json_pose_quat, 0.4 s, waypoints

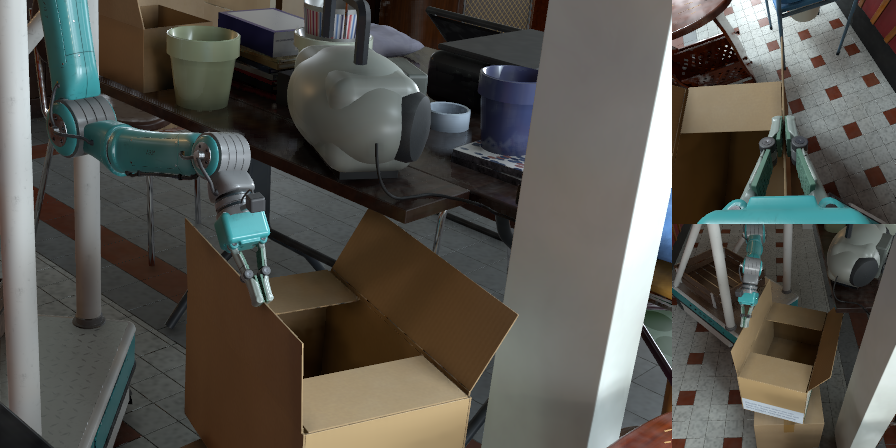R 733 -469 704, 35 -57 -75, -88 -47 -6, 3. Camera 804 -1916 1426, 2 92 -38, 100 1 8
{"arm": {"position": [0.733, -0.469, 0.704], "rotation": [0.160, 0.795, -0.491, 0.318], "gripper": 0.003}}

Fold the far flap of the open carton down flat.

{"arm": {"position": [0.770, -0.449, 0.695], "rotation": [0.273, 0.818, -0.445, 0.243], "gripper": 0.000}}
